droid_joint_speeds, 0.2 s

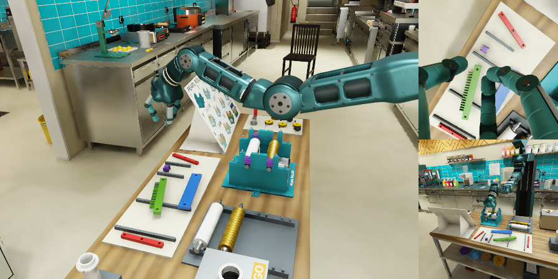R joints -14 63 50 2 -62 160, 760 140 217, 26 -13 -96, -86 -49 -17, 17, tips 0 -37 152, 6 3 153, -5 3 153. Torso joints 682. Base. Camera 77 701 603, 59 -66 -47, -75 -66 -3

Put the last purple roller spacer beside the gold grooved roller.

[0.00, 0.00, 0.00, 0.00, 0.00, 0.00, 0.84, 0.000, 0.000, 0.000, 0.000, 0.000, 0.000, 0.000, 0.000, 0.000, -0.095, 0.000, 0.000, 0.00]
